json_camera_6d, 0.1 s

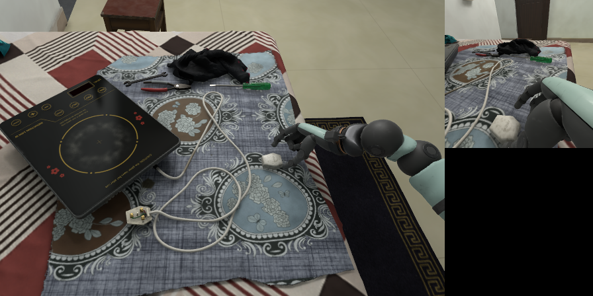R 155 16 760, -64 60 49, -20 -74 65, 36, tips 15 11 125, 24 82 125, 5 43 74, -11 40 66, -27 38 60. Camera 635, 6 -61 -79
{"arm": {"position": [0.155, 0.016, 0.760], "rotation": [-0.745, -0.318, -0.586, -0.195, -0.737, 0.647], "gripper": 0.036, "thumb": [0.015, 0.011, 0.125], "index": [0.024, 0.082, 0.125], "middle": [0.005, 0.043, 0.074], "ring": [-0.011, 0.040, 0.066], "little": [-0.027, 0.038, 0.060]}}

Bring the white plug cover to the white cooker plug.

{"arm": {"position": [0.145, 0.026, 0.769], "rotation": [-0.745, -0.317, -0.587, -0.195, -0.738, 0.646], "gripper": 0.036, "thumb": [0.015, 0.011, 0.125], "index": [0.024, 0.082, 0.125], "middle": [0.005, 0.043, 0.074], "ring": [-0.011, 0.040, 0.067], "little": [-0.027, 0.038, 0.060]}}
